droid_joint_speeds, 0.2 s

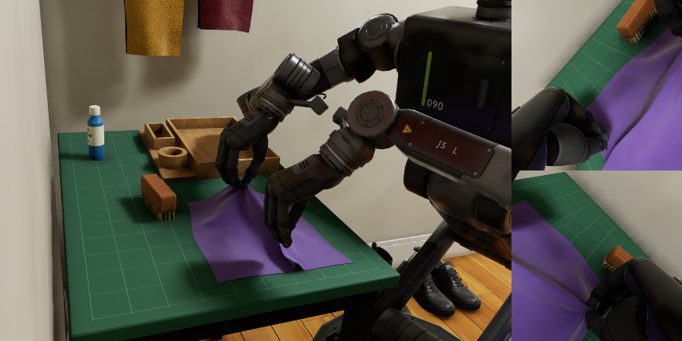R joints 44 44 -39 133 29 -102 59, 446 -200 58, 2 0 -100, 99 -12 2, 1, tips 16 41 122, 21 56 124, 4 58 124, -12 55 122, -28 56 109. L joints 82 25 -80 108 47 -72 51, 499 -20 57, 2 -1 -100, -84 54 -2, 0, tips 15 -46 125, 21 -53 126, 4 -47 125, -13 -47 122, -27 -49 110. Torso joints 189. Base. Camera 964 435 431, -60 -70 -39, -78 62 9

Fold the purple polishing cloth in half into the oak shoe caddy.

[0.09, -0.02, 0.06, 0.04, 0.10, -0.12, -0.01, 1.00, 0.000, 0.000, 0.000, 0.000, 0.000, 0.000, 0.000, 0.000, 0.000, 0.000, 0.000, 0.000, 0.000, 0.000, 0.000, 0.06, -0.02, 0.06, 0.01, 0.08, -0.08, -0.01, 1.00, -0.006, 0.075, 0.023, 0.005, -0.041, 0.015, -0.004, -0.033, 0.007, 0.000, -0.020, 0.000, 0.000, -0.019, 0.000, 0.000, 0.000, 0.000, 0.00]
